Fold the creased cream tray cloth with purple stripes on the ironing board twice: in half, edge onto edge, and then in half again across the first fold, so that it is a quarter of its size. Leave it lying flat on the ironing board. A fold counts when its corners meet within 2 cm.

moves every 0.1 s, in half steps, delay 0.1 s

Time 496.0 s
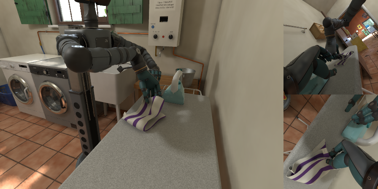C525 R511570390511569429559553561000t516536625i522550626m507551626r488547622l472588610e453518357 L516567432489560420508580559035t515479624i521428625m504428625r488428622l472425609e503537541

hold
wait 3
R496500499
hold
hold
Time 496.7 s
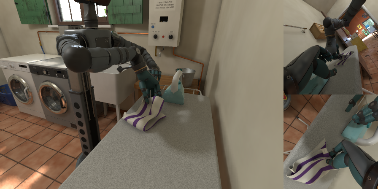C525 R511570390511569429559553561000t516536625i522550626m507551626r488547622l472588610e453517357 L516567432489560420508580559035t515479624i521428625m504428625r488428622l472425609e503537541

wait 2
R498508509e508520507
R497518516e509534508
R495522517e508540509
R495520514t504540479e506538511
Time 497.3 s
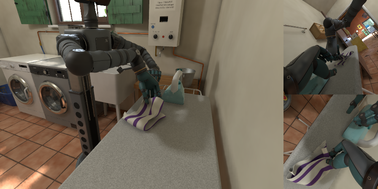C525 R511572391511569429559553561000t516536625i522550626m507551626r488547622l472588610e454521358 L516567432489560420508580559035t515479624i521428625m504428625r488428622l472425609e503537541

R495510509t503530486i497486493m498493495r499504500l500496501
Rt500510495i499502498m498505498r499509500l500488501
R499496502t500495499i500512500m498511499r499516500l501482500
R499494502t501491500i503512500m499512500r500511500l501486499
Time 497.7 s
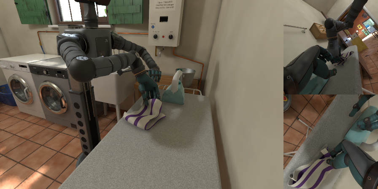C525 R510575393511569429559553561001t514537624i517553626m505553626r487550622l472583611e454526359 L516567432489560420508580559035t515479624i521428625m504428625r488428622l472425609e503537541

R497494503t501488501i502513500m499510500l500495499
R497494503t500496501i501503500m500502500r501503500l500495499
R498490506t500496500i501504500m500504500r500507500l500501499
R498488506i500502500
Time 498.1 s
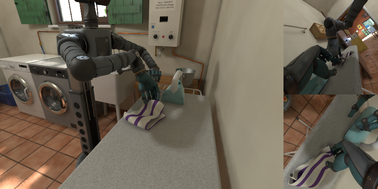C525 R510574394511569429559553561022t515528624i521566625m504565625r487562622l472569610e455526359 L516567432489560420508580559035t515479624i521428625m504428625r488428622l472425609e503537541

R496484507t500492500i500507500m500508500r500510500l500508500e508506507
R495480509t500498500i500501500m500502500r500502500l500502500
R495476512t500494500i500506500m500505500r500506500l500505500
R497472513t500498500i500502500m500502500r500502500l500501500e513500509
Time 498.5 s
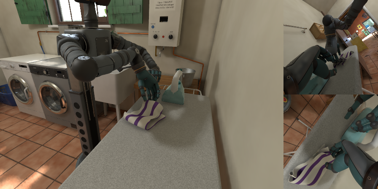C525 R510571396511569429559553561032t515524624i521570625m504571625r487571622l472573610e456526360 L516567432489560420508580559035t515479624i521428625m504428625r488428622l472425609e503537541

R497470516t500492500i500508500m500507500r500508500l500507500e515504510
R497468516t500489500i500511500m500511500r500511500l500510500e516502512
R497468513t500484500i500515500m500516500r500514500l501513500e515500510
R496472510t500482500i500517500m500517500r500516500l501514498e512500508
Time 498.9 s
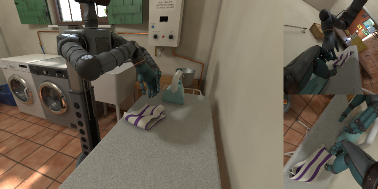C525 R510564399511569429559553561045t515517624i521577626m504577625r487578622l472579610e459526362 L516567432489560420508580559035t515479624i521428625m504428625r488428622l472425609e503537541

R498480496510502501500t500481500i500517500m500518500r500516499l500513496
R499488480520502502500t500482499i500514500m500518500r500515500l500511495
R499494467527502503500t500488498i500509499m500513500r500514500
R502494462533504502500i500507499l500507497
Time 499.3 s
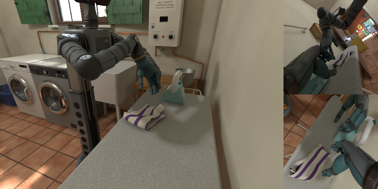C525 R510560398510575434559549564090t515494625i521599626m504599626r487598622l473594607e457525361 L516567432489560420508580559035t515479624i521428625m504428625r488428622l472425609e503537541

R503494460534504503500l499506497
R503496457533504502500l499507497
R503498457533504502500t500499500l499505497
R504498456533504502500
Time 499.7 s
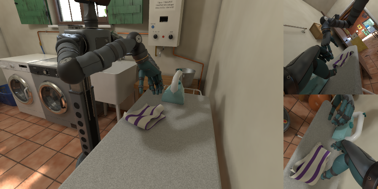C525 R511559390506589455560533573096t515488623i521605624m504606626r487607622l473600604e446526355 L516567432489560420508580559035t515479624i521428625m504428625r488428622l472425609e503537541

R504500453533504502500
R504502453531502504500
R503504452531502504500
R504504453530504502500
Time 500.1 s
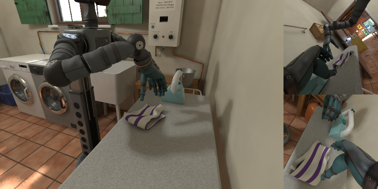C525 R512560381503598479561515578096t515488623i521606624m504606626r487607622l472604602e439528352 L516567432489560420508580559035t515479624i521428625m504428625r488428622l472425609e503537541

R503504460526504501500
R500504470520502502500
R498502485510502501500
R500502497503500500500
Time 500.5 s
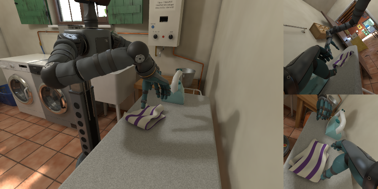C525 R513561372501600499562500578096t515488623i521606624m504606626r487607622l472604602e437529352 L516567432489560421508580559035t515479624i521428625m504428625r488428622l472425609e503537541

hold
hold
R497498503
hold
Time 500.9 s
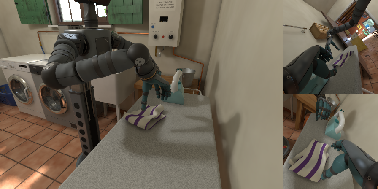C525 R513561372501600501562499578096t515488623i521606624m504606626r487607622l472604602e437529352 L516567432489560421508580559035t515479624i521428625m504428625r488428622l472425609e503537541

hold
hold
hold
hold
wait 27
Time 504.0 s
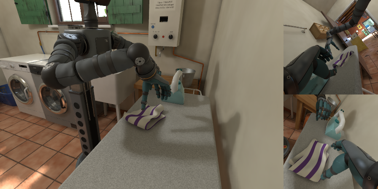C525 R513561372501600501562499578096t515488623i521606624m504606626r487607622l472604602e437529352 L516567432489560421508580559035t515479624i521428625m504428625r488428622l472425609e503537541

hold
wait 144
R482500481 L494494479506492500500t500501500i500499500m500499500r500499500l500499500
R466500460 L490490457511486502500t500502500i500497500m500498500r500497500l500498500
R457498449 L489488445514482502500
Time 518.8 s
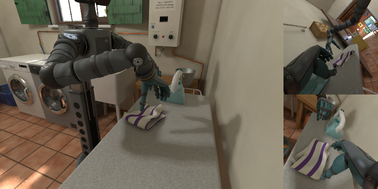C525 R511561369501600500562499578096t515488623i521606624m504606626r487607622l472604602e436529352 L515567429492562422506578562036t515479624i521428625m504428625r488427622l472425609e504537541

R454498449 L494490444516480500500t500503500i500497500m500497500r500497500l500497500
R456500450 L499492443514482499500
R459498450 L504494445513482501500t500503500i500498500m500497500r500498500l500497500
R462498456 L508494446514480502500i500498500r500498500
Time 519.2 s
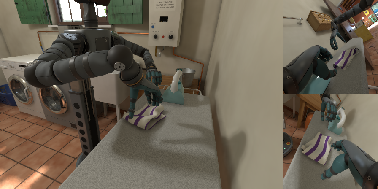C525 R502561357501600501562499578096t515488623i521606624m504606626r487607622l472604602e428527350 L515565416502571429496571570042t515482624i521425625m504425625r488424622l472422609e508538533

R468500464 L511496448516480500500
R480500480 L517500451516480500500
L524502452516478500500
L531506455513480501500
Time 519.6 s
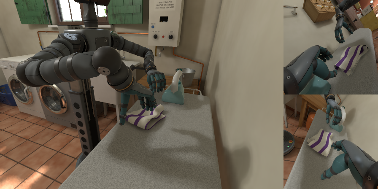C525 R496561350501600501562499578096t515488623i521606624m504606626r487607622l472604602e423526349 L519565404511579439483562577045t515483624i521423625m504423625r488423622l472420609e514538520

L531510458513482501500
L527512463508488499500
L522514466506492500500
L514516472
